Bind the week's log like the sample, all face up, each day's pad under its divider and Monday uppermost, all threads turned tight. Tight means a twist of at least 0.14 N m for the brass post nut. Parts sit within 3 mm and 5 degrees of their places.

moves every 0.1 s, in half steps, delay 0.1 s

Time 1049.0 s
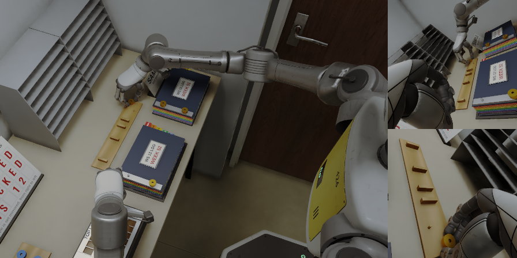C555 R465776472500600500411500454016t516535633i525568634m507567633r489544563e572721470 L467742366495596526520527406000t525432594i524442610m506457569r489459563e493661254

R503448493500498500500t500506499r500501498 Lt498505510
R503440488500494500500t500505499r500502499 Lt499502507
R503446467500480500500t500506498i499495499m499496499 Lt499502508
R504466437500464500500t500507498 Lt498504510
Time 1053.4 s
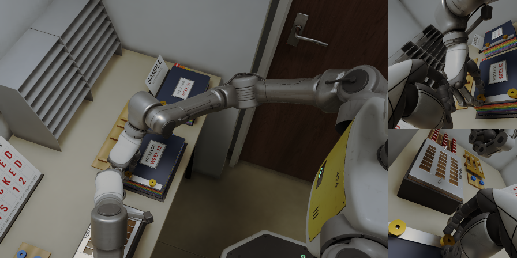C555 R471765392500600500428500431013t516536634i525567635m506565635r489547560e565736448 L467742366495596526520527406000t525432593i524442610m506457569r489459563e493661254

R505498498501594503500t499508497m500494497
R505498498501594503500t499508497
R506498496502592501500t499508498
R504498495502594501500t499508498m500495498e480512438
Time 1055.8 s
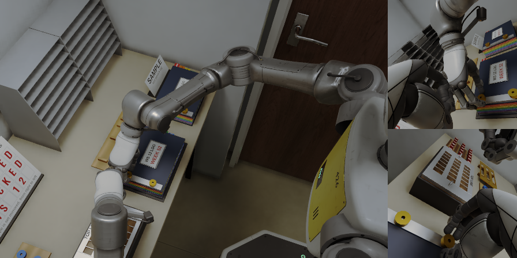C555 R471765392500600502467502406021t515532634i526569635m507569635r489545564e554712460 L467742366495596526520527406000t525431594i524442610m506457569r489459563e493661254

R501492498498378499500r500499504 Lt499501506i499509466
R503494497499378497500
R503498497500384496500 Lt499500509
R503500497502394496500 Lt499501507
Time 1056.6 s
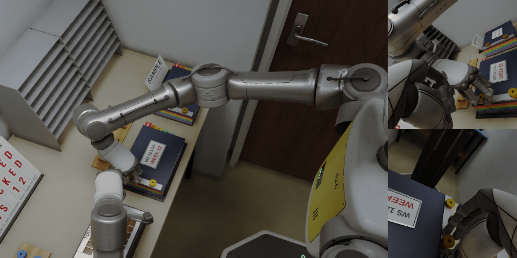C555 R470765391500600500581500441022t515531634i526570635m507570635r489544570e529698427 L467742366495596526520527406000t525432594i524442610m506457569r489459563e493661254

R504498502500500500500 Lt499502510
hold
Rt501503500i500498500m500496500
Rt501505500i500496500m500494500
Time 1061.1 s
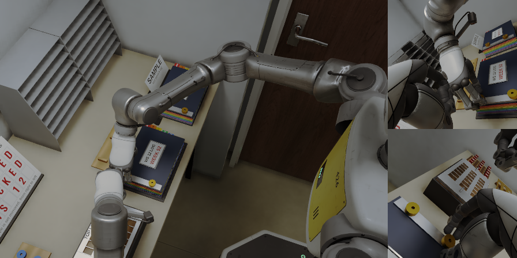C555 R470765392499600501492501400023t515531634i526569635m507570635r489545563e549706458 L467742366495596526520527406000t525433594i524443610m506457569r489459563e493661254

R503496497499378497500
R503498497499384497500r500500503
R505502498502400496500r500499503 Lt499500509
R507500499503440497500r500499503 Lt499501507
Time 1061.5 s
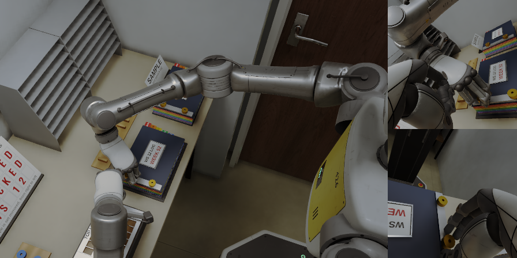C555 R470765391499600499575500434023t515531634i526570635m507570635r489544569e530698430 L467742366495596526520527406000t525432594i524443610m506457569r489459563e493661254

Lt499501509
Lt498504510
Rr500500501 Lt498505510
Lt499501509
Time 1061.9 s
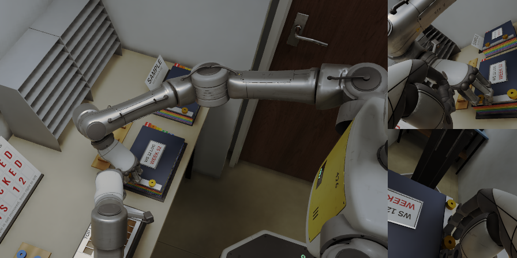C555 R470765392500600500581500441023t515531634i526570635m507570635r489543571e529697426 L467742366495596526520527406000t525432594i524443610m506457569r489459563e493661254

Lt499501507
R505498498 Lt498504510
Lt499501507
hold
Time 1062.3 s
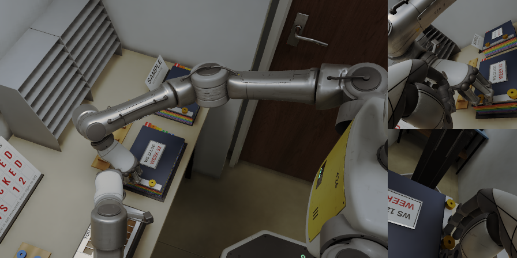C555 R470765391500600501581500441023t515531634i526570635m507570635r489543571e529697426 L467742366495596526520527406000t525432594i524442610m506457569r489459563e493661253

Lt499500509
Lt499501509
Rt500501500i500501500
Rt501504500i500498500m500497500 Lt499502507
Rt501505500i500497500m500496500 Lt499503507
Rt501505500m500496500
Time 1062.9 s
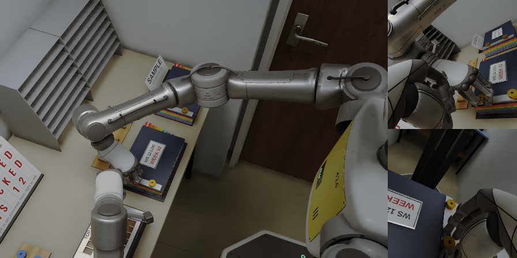C555 R470765391500600501581500441021t515532634i526570635m507569635r489543571e529697426 L467742366495596526520527406000t525432594i524442610m506457569r489459563e493661254

Rt500500499i500496500m500496500 Lt498504510
Rt500499499i500496500
Rt500503499i500501500m500501500
Rt501514497i499498499m500497498r500500498
Rt502522494i499495498m499493497r500500497
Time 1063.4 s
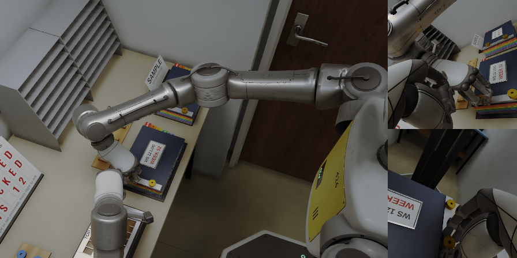C555 R470765391500600501581500441017t516532634i526566635m507566635r489543571e529697426 L467742366495596526520527406000t525432594i524442610m506457569r489459563e493661254

Rt502518495m499493497r500500497
Rt502519494i499493498m499492497r500500497
R507496499500516500500t502521493i499492497m500491496r500500497
R506496500499542502500t502524491i498491496m500490495r500500497
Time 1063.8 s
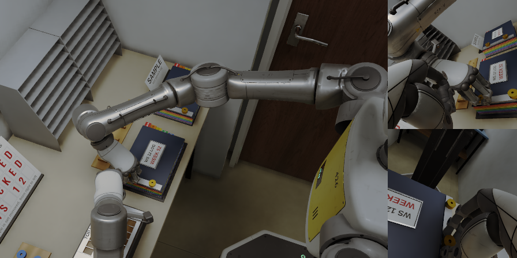C555 R470765391500600501581500441014t516535634i525566635m506565635r489543568e529697426 L467742366495596526520527406000t525432594i524442610m506457569r489459563e493661254

R506496502499574502500t503527490i498489496m500489495r500500497e534520581
R506496502497600501500t503528489r500501497
R506496502497614501500t502527489r500501497
R506496502497620501500t502527489m499489495r500501497
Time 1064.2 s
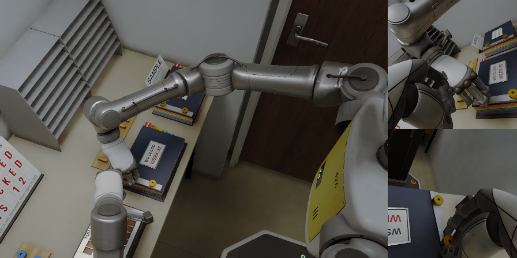C555 R470765391500600501544501410013t516536634i525566634m507565634r489543564e536701442 L467742366495596526520527406000t525432594i524443610m506457569r489459563e493661254

R506498500497620501500t502526490i498488496r500501498 Lt499501508
R507498499497616501500t502526490e574548561 Lt499502510
R505498498497614503500t502526490r500502499e568572528 Lt498504510
R503498497498614504500t502525490 Lt499501509
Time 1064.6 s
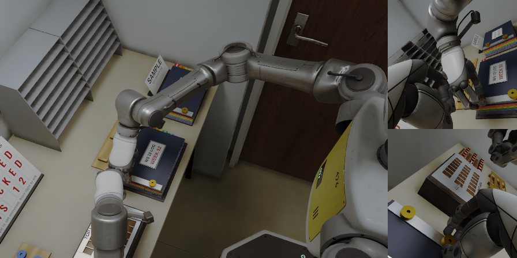C555 R471765392501600502453502412012t516537634i525566635m506565635r489545561e556713461 L467742366495596526520527406000t525431594i524442610m506457569r489459563e493661253

R504496495498616504500t501524490e546594467 Lt499503510
R504496495498618504500t501524491 Lt499501506
R502496496501622503500t501524491
R502496496501622503500t501523491 Lt499504509
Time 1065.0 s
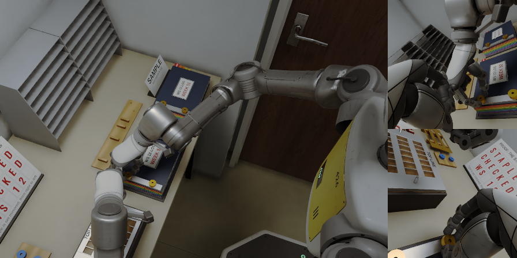C555 R471765391501600500406501466012t516537634i525567635m506565634r489546560e563728455 L467742366495596526520527406000t525431594i524442610m506457569r489459563e493661254

R502496496501610503500t501523491i498488496m500490496
R501496498501592503500t501523491 Lt499501509
R501496498504562502500t501523491 Lt499501509
R503496499504530502500t500523491i499489496 Lt499502507
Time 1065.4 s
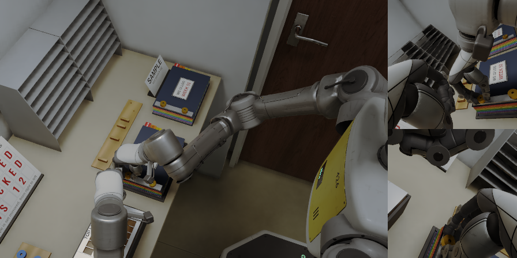C555 R471765391500600499410500543012t516537634i525566635m506564635r489546560e561740435 L467742366495596526520527406000t525432594i524442610m506457569r489459563e493661254

Rt500522491 Lt499502507
R502496501500502500500t500522492 Lt499503507
Rt500521492m500491495
Rt500522492 Lt499502508
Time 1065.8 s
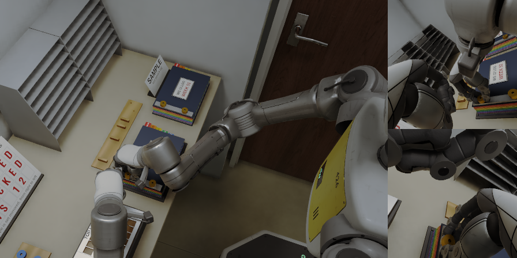C555 R471765391500600500416500554012t516537634i526566635m506564635r489546560e559740431 L467742366495596526520527406000t525432594i524442610m506457569r489459563e493661254

R500494500500496500500t500512496i499494498m500495498
R500494500500492500500t500501500i500499500m500499500 Lt498504511
R502492501500468500500t500499500i500501500m500500501e502484538
R502492501500426500500i500501500m500501500e514470581
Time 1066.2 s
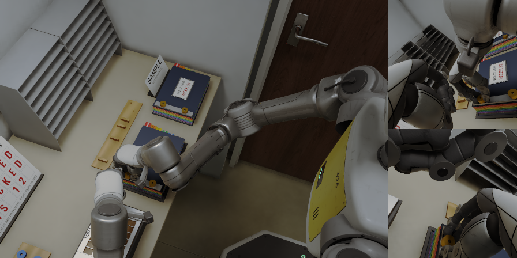C555 R471765391500600500415500552014t516535634i526566635m506565635r489546560e559740431 L467742366495596526520527406000t525432594i524442610m506457569r489459563e493661254

R504494502500392500500i500502500e518456607
R505496504498378499500t500500499m500501499
R504496502498376499500t500498499i500503500m500503499
R502496501497378501500t500498500i500501500
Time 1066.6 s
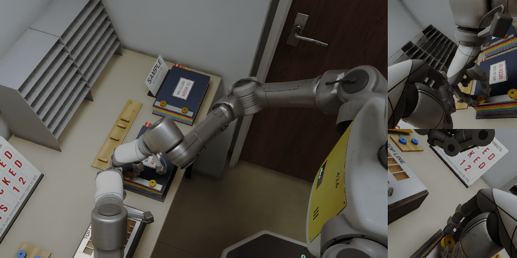C555 R471765391501600502401501487017t516534634i526568635m506567635r489546560e562732450 L467742366495596526520527406000t525432594i524442610m506457569r489459563e493662254

R501496503496380500500m500502500
R500496504496382498500t500498500r500499503
R501496503496384498500t500499500m500501501r500499506e435428480
R502496501498382499500t500499500i500501500r500499506
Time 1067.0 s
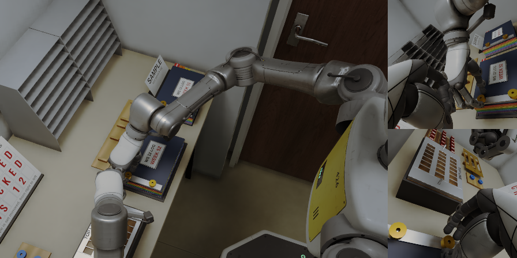C555 R471765391500600502447502415021t516532634i526569635m506569635r489546561e555712462 L467742366495596526520527406000t525432594i524442610m506457569r489459563e493661254

R503494499499378497500m501501500r500499506
R502494496499378497500r500498505
R502496494499380497500
R504500495501386498500r500499502 Lt499501509
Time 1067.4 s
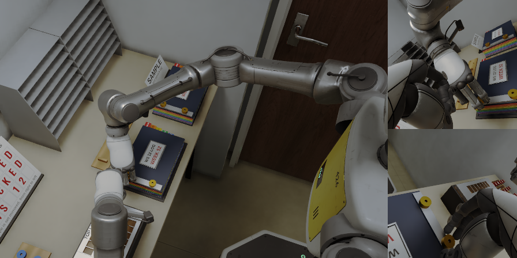C555 R470765392499600501530501405023t515531634i526570635m507570635r489544569e540703447 L467742366495596526520527406000t525432594i524442610m506457569r489459563e493661254

R505500498502408496500r500500501 Lt499501508
R506500500502448496500 Lt499504509
Lt498505510
Lt499501508
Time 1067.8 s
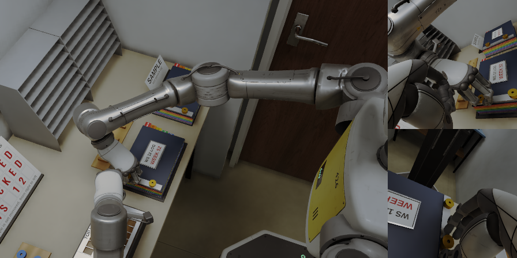C555 R470765391500600499581500441023t515531634i526570635m507571635r489543571e529697426 L467742366495596526520527406000t525432594i524442610m506457569r489459563e493661254

hold
Lt499501507
Lt499502509
Rt501504500i500497500m500496500
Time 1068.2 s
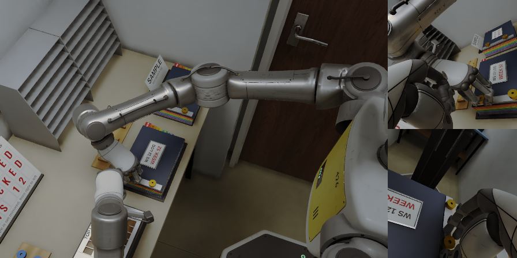C555 R470765391500600500581500441023t515531634i526570635m507571635r489544571e529697426 L467742366495596526520527406000t525431594i524442610m506457569r489459563e493661254

Lt498505510
Ri500496500m500496500
Rt500498500i500496500m500496500 Lt499502507
Rt500501500i499500500m499500500 Lt499502508
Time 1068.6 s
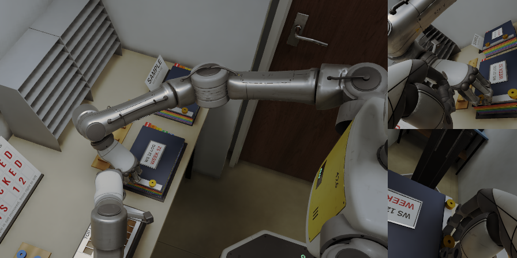C555 R470765391500600500581500441017t516533634i526567635m507567635r489544571e529697426 L467742366495596526520527406000t525432594i524443610m506457569r489459563e493661254

Rt501511497i499497499m499496498r500500498 Lt498504510
Rt502519494i498494497m499493496r500500497
R504498502500502500500t502520493i499492497m500492496r500500497 Lt498504510
R506496500500522500500t501519493i499491497r500500497 Lt499500507
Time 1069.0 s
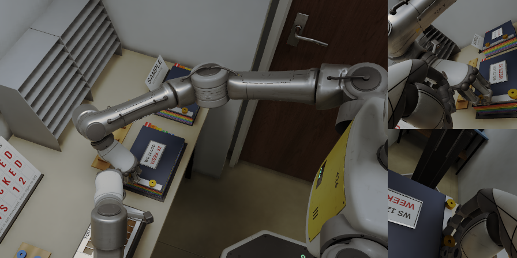C555 R470765391500600500581500441014t516535633i525566634m506565634r489544569e529697426 L467742366495596526520527406000t525432594i524442610m506457569r489459563e493661254

R506496500499548502500t501519494m500492497r500500497 Lt499500509
R506498502499578502500t502522492i498490497m500491497r500500497e538524585 Lt499501507
R506498502499604502500t502525491i498489496m499490496r500500497 Lt499502507
R506498502499618502500t502525490i498488496r500501497
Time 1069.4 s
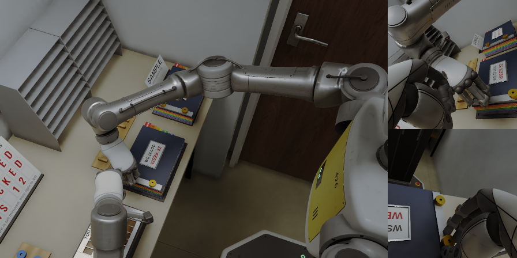C555 R470765391500600501550501414013t516536633i526566635m507564634r489544565e534700437 L467742366495596526520527406000t525432594i524442610m506457569r489459563e493661254

R506498502497622501500t502526490i498487496m499489495r500501497e578534604 Lt499502508
R506498502497618501500t502525490r500501497
R506498500497612503500t502525490r500501498
R505498498497610503500t502524490i497486495e562556532
